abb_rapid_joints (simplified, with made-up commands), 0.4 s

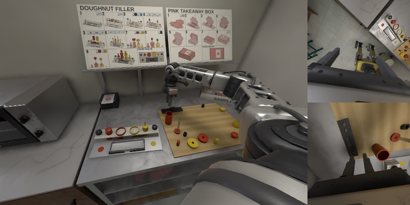R joints 73 67 -73 81 -96 90 -51, 464 -444 108, 0 1 -100, -89 45 1, 25. L joints 160 39 -119 94 -38 107 -131, 330 200 469, 0 0 -100, 0 -100 0, 110. Torso joints 438. Base. Head -38 36. Camera 109 -53 487, 64 -49 -59, -61 -79 0
T_ROB_R: MoveAbsJ [73.0,67.1,-73.0,80.6,-96.2,90.3,-50.5], v10, fine, tool0;
T_ROB_R: g_MoveTo 24.9;
T_ROB_L: MoveAbsJ [160.1,38.7,-119.5,93.6,-37.9,107.3,-131.3], v10, fine, tool0;
T_ROB_L: g_MoveTo 110.0;
Set_torso [437.8];
Set_base [0.0,0.0,0.0];
Set_head [-37.5,36.0];

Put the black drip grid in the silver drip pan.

T_ROB_R: MoveAbsJ [69.8,65.3,-73.7,68.3,-97.2,85.0,-61.3], v200, fine, tool0;
T_ROB_R: g_MoveTo 21.0;
T_ROB_L: MoveAbsJ [160.1,38.7,-119.5,93.7,-37.9,107.2,-131.3], v10, fine, tool0;
